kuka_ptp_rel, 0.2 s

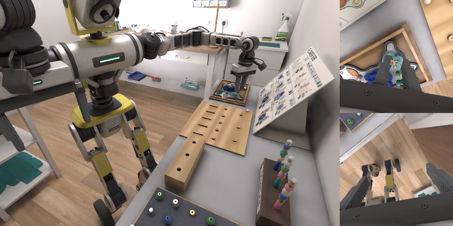R joints -21 131 41 115 -51 85 -135, 352 -247 238, 0 0 -100, 0 -100 0, 110. L joints 61 90 -59 91 -90 92 -20, 358 532 72, 0 0 -100, -37 -93 0, 22. Torso joints 378. Base. Camera 705 -268 457, -61 57 -56, 68 73 0

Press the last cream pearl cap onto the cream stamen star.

L: PTP_REL {A1 1.65, A2 -7.74, A3 1.66, A4 -2.02, A5 -4.12, A6 3.33, A7 2.18}
